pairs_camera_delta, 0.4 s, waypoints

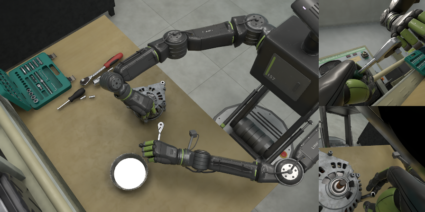R -61 22 1210, -1 48 88, 96 24 -12, 20, tips 14 30 125, 24 65 125, 6 64 125, -10 41 60, -22 40 55. L -69 163 1121, -88 15 45, 46 48 74, 0, tips 24 -67 106, 21 -45 62, 6 -40 64, -10 -39 62, -18 -34 50. Camera 1968, -1 -47 -88

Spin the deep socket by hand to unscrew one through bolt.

R: position x=+0 y=-1 z=-1 rotation rx=-0.4 ry=+16.6 rz=+31.0 grip=-1 thumb thumb_x=+0 thumb_y=+0 thumb_z=+0 index index_x=+0 index_y=+0 index_z=+1 middle middle_x=+0 middle_y=+0 middle_z=+0 ring ring_x=+0 ring_y=-2 ring_z=+4 little little_x=+0 little_y=+0 little_z=+3 | L: position x=+0 y=+0 z=+0 rotation rx=+0.1 ry=+0.1 rz=-0.1 thumb thumb_x=+2 thumb_y=-17 thumb_z=-15 index index_x=-1 index_y=+5 index_z=-2 middle middle_x=+0 middle_y=+0 middle_z=+0 ring ring_x=-1 ring_y=-2 ring_z=-3 little little_x=+2 little_y=-3 little_z=+0
